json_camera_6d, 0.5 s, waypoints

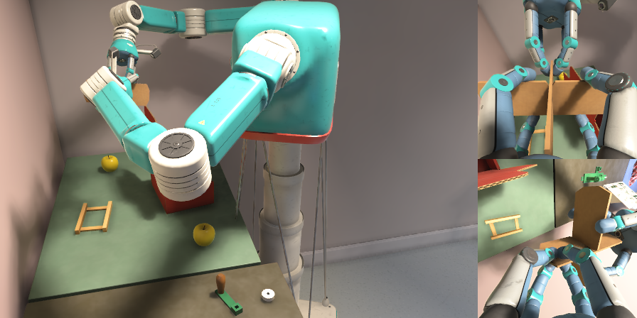R -316 -195 1119, -1 97 -26, -58 -22 -79, 1, tips 0 -7 122, 7 0 122, 0 8 123, -7 0 123. L -303 -167 1071, -12 -10 99, 74 -67 2, 78, tips 0 46 123, 43 0 123, 0 -45 123, -45 0 123. Base. Camera 733, 0 -89 -46
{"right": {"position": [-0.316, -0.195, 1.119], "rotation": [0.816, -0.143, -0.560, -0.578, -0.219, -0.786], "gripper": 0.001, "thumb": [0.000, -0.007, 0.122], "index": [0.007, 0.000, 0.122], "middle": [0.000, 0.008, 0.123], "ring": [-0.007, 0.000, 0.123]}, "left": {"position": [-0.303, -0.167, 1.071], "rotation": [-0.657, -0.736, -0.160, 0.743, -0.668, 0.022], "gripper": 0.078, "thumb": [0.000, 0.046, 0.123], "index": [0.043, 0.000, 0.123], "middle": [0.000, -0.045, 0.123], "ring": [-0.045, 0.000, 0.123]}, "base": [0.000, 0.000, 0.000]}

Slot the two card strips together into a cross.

{"right": {"position": [-0.316, -0.195, 1.118], "rotation": [0.816, -0.142, -0.561, -0.578, -0.217, -0.787], "gripper": 0.000, "thumb": [0.000, 0.012, 0.109], "index": [-0.023, -0.001, 0.096], "middle": [-0.001, -0.023, 0.095], "ring": [0.021, -0.002, 0.101]}, "left": {"position": [-0.303, -0.163, 1.072], "rotation": [-0.658, -0.736, -0.159, 0.743, -0.669, 0.022], "gripper": 0.062, "thumb": [0.000, 0.043, 0.122], "index": [0.041, 0.004, 0.123], "middle": [-0.002, -0.041, 0.123], "ring": [-0.039, 0.004, 0.123]}, "base": [0.000, 0.000, 0.000]}
